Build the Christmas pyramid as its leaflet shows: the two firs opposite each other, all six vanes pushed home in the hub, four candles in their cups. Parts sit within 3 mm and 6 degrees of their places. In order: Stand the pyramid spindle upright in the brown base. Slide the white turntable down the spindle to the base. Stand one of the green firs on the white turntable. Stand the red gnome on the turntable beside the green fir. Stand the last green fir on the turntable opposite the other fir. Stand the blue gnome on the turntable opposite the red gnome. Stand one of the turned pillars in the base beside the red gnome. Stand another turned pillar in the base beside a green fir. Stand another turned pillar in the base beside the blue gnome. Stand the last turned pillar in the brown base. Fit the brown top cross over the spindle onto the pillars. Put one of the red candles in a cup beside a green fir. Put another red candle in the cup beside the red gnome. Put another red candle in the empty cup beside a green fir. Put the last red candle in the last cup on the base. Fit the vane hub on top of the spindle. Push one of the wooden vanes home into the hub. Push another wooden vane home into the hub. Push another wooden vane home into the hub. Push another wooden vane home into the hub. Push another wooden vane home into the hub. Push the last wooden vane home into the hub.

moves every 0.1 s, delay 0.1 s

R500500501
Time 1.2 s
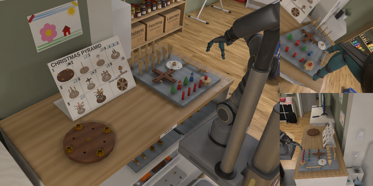C539 R601684557500600500435500576081t513490603i518589604m503590605e614638461

R500497501
R500491501e500491500
R499481501e500482500
R499472501e500474500
R499467501e500471500
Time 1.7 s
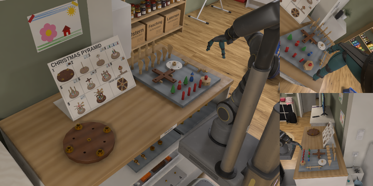C539 R601682557500600500435500576081t513490603i518589604m503590605e614636461

R500467501e500471500
R500469501e500471500
R500472501e500471500
R500478501e500472500
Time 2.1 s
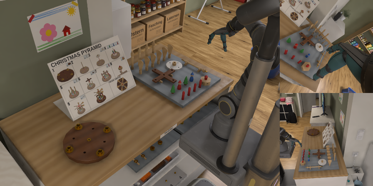C539 R601672557500600500435500576081t513490603i518589604m503590605e614627461

hold
hold
hold
hold
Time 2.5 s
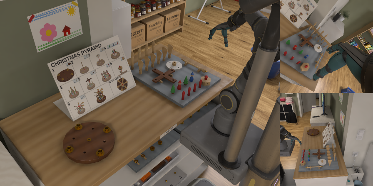C539 R601667557500600500435500576081t513490603i518589604m503590605e614620461

hold
hold
Ri501500500
Rm501500500
Ri502500500m502500500
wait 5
B501506504
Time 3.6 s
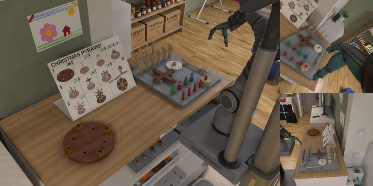C539 R601667557500600500435500576081t513490603i520589604m505590605e614620461

B503518512
R497500499 B505527519
B506527519
B504516511
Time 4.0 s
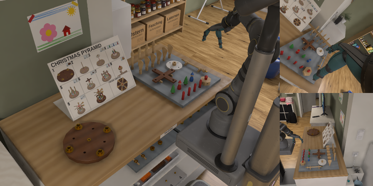C539 R590667552500600500432500573081t513490603i520589604m505590605e609620458

hold
hold
hold
hold
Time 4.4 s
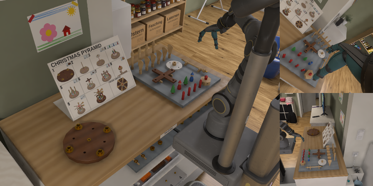C539 R587667551500600500431500572081t513490603i520589604m505590605e605620456

hold
hold
R500507509499505500500
R501514516498512499500t500502501i500495501m500497500
R502520521497522498500t500508501i500489501m500492500
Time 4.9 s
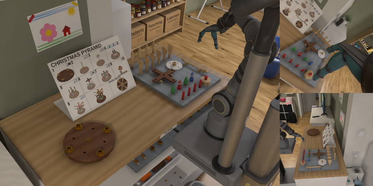C539 R587667551500600500432500573081t513490603i520589604m505590605e605620456

R503521522496530498500t500512501i500486501m500488500
R504519519496536498500t500512501i500488500m500488500
R506517517496540497500i500489500m500488500
R509520518497541497500t500506499i500489500m500488500
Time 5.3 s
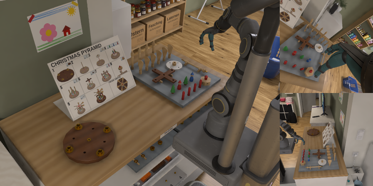C539 R588673557501600495454505589065t513499605i520575606m505579605e601619460

R511525521498542497500t500503498i500489500m500488500
R512534531499540497500t500507499i500488500m500488500
R512543541500538498500t500510500i500494500m500489500
R509549550500534499500t500511500i500495500m500495500
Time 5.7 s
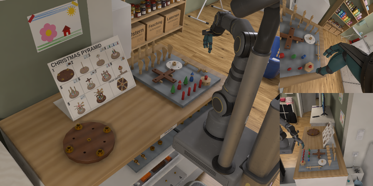C539 R591680563501600491496509600044t513507605i520562606m505564605e597619464

R505552555500531500500t500511500m500496500
R500553558499528501500t500501499i500497499m500498499
R496553559499527501500t501510498i499493498m500492498
R492553559498527502500t500503500i500499500m500499500
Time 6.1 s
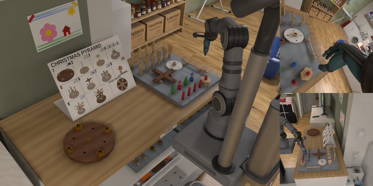C539 R593695579499599490531510595027t513518605i520557605m505558605e589622483

R490554556498527503500t500506500i500498500m500498500
R490553549497526503500t501514497i500495499m500495498
R491551540498524503500t499500500i500501500m500501500
R494544528498520503500i500503501m500503501
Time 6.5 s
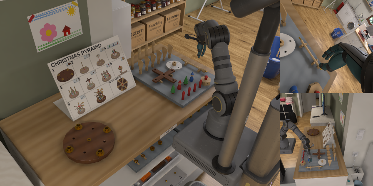C539 R591711596493599488556514582016t513524604i520553605m505554604e581634505

R496535517499515502500t499493502
R498522509
hold
R499504501
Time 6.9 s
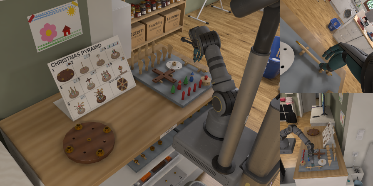C539 R589724603488598488570517570021t512522604i520556606m505556605e577646515

R499501500500501500500
hold
R500500500
R500501500
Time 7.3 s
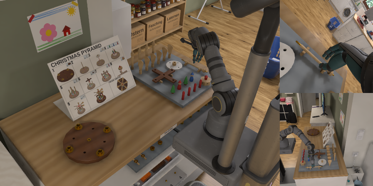C539 R589725604488599488571517569022t512522605i520556606m505557605e577647516

R501509500
R501518499
R501524499
R500524500
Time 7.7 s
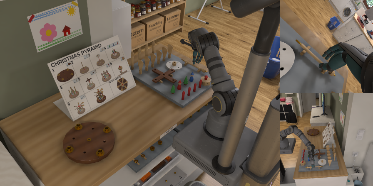C539 R589728604488599488571517568022t512522605i520556606m505557605e577648516

R500518500
hold
hold
hold
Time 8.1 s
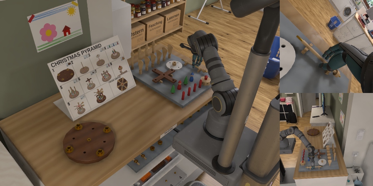C539 R589733603488598488571517568022t512522605i520556606m505557605e576650518

hold
R500499500500500501500
Rt500504500i500496500m500497500
Rt500506500i500494500m500495500
Rt500506500i500494500m500495500
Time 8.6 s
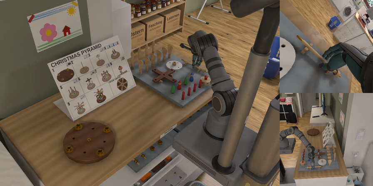C539 R589733603487598488571518568021t512522605i520555606m505556605e576650518

Rt500506500i500494500m500495500
Rt500505500i500494500m500495500
Rt500505500i500493500m500495500
Rt500500499i500498499m500495500
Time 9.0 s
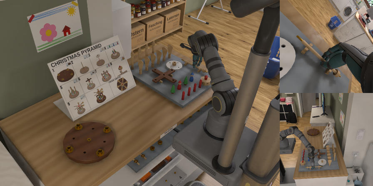C539 R589733603487598488571518568008t513528605i520549606m505550605e576650518

Rt500503499i500496499m500499500
Rt501508498i499495498m500498499
Rt501513497i499494498m500498498
Rm500497498
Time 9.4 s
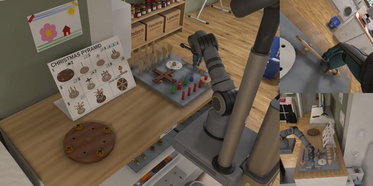C539 R589733603487598488571518568007t512528605i520547606m505548606e576650518

R500497500i499493498m500496498
R500494500
hold
hold
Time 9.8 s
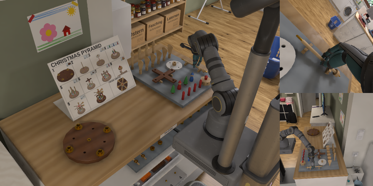C539 R589733603487598488571518568005t513529605i521547606m506548605e576650517

hold
R500499500
hold
hold
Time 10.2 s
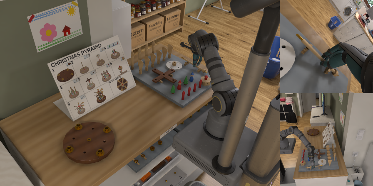C539 R589732603487598488571518568005t513529605i521546606m506548605e576649517

R500489500
R498478500501499501500
R486466497503495505500
R471460492506491509500
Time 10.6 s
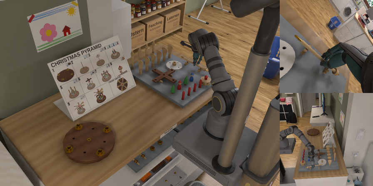C539 R589728603487598488570518569005t512529605i521546606m506548605e577648517

R454463486508488512500t503511496
R443470481508487514500
R437479476508488515500
R435484473508489515500
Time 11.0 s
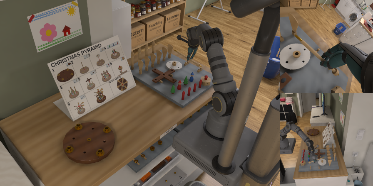C539 R575717599476597494559520578005t513529605i521546606m506548605e577639509

R434488469508491516500
R434491466508492516500
R436493463507493516500
R437495461507494517500
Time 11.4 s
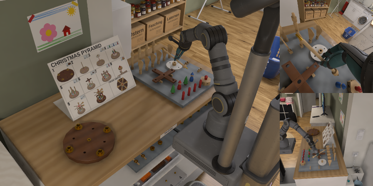C539 R554714590460592499548521585005t513529605i521546606m506548605e577631499

R440496458506495517500
R441496456506496518500i497493497
R443497453506497518500
R444497451506497518500
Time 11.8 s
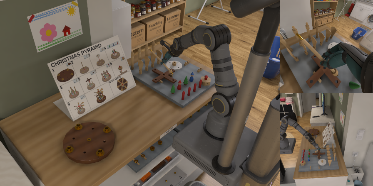C539 R535712578444583503539523589005t513530605i521546606m506548605e577627491

R446498449506498518500
R448498448506498518500
R449498446505499518500
R450498445505499518500
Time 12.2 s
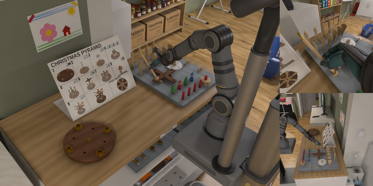C539 R518711562429570507532523592005t513530605i520546606m506548605e576624484

R451498444505499517500
R452498443505499517500
R453497442505500517500
R454498441505500517500
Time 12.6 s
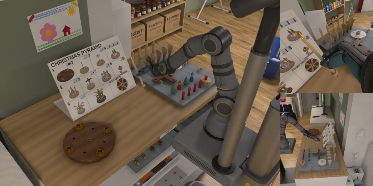C539 R502710545418556510527524593005t513530605i520546606m506548605e573623478

R455497440505500516500e480505483
R456497440505500516500
R457497439505500515500
R458496439505501515500
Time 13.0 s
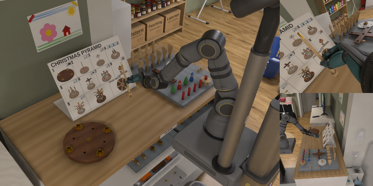C539 R487709527409540513523523595005t513530605i520546606m506548605e568624473

R459496438505501514500
R460495437505501513500
R462495436505500512500
R463494436505500511500
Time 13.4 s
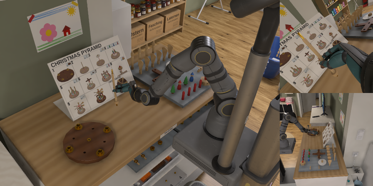C539 R474707508405526515521520596005t513530605i520546606m506548605e560628467

R464493435506500510500
R465491434506501508500
R467491433507501507500
R468492433507501506500
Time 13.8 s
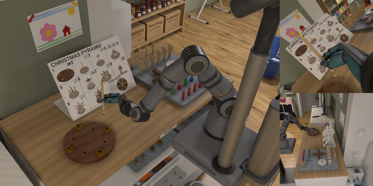C539 R462704487403515517519516597005t513530605i520546606m506548605e552633461

R470495433508501504500
R472500434508501503500
R478511443508501501500
R484522456507501500500
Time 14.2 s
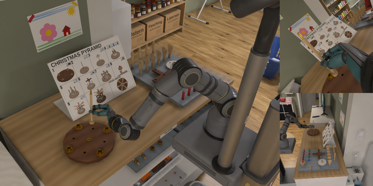C539 R453703466402509519520509598005t513530605i520546606m506548605e545642453

R491527474506501499500
R496526487
R499518496
hold
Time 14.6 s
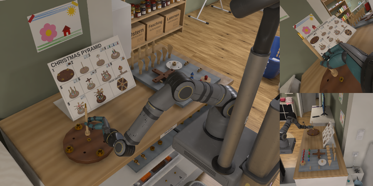C539 R450710458403508521522503598005t513530605i520546606m506548605e539652446

hold
R500501501
hold
hold
Ri499494498m499495498
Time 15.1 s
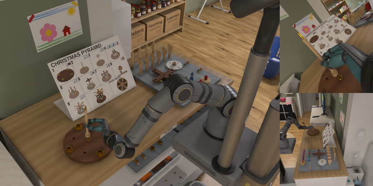C539 R449712457403508521521502598005t513530605i520546606m506548605e538654446

hold
hold
R501499502
Rt501510498
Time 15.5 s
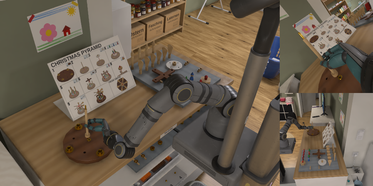C539 R449712457403508521521502598005t513530605i520547606m505548605e538654446

hold
hold
hold
hold
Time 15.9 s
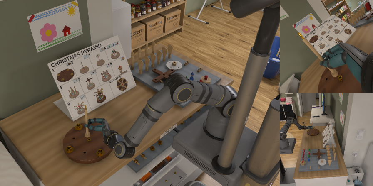C539 R449712458403508521521502598005t513529605i520547606m505548605e538654446

R501499500499500499500
R502498499498500497500
R502497498498500495500
R502496498497500494500
R502495498498500495500
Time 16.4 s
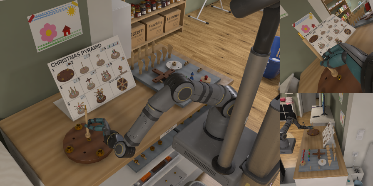C539 R450712457403511521521503598005t513529605i520547606m505548605e539653446

R502494499498500495500
hold
R501496500
hold
